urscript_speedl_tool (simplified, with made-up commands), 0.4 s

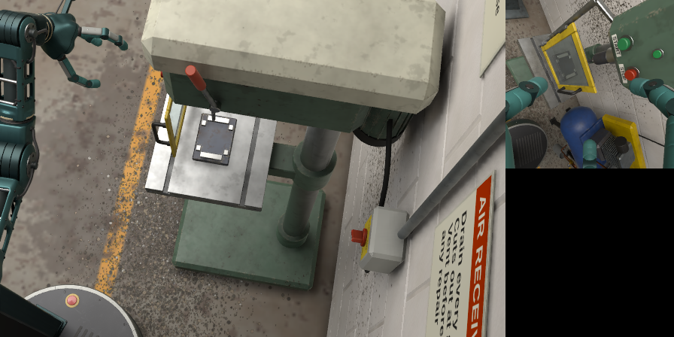R -285 1405 757, 69 72 -3, 39 -42 -82, 105, tips 0 -63 153, 52 30 153, -52 30 153. Camera 2753, 3 94 34, 100 -3 0

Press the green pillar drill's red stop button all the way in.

speedl(in_tool([-0.001, 0.007, 0.026, -0.32, 0.39, 0.07]), a=5)
rq_move(96)
set_thumb([0.000, 0.012, 0.000])
set_index([-0.011, -0.007, 0.000])
set_middle([0.011, -0.007, 0.000])
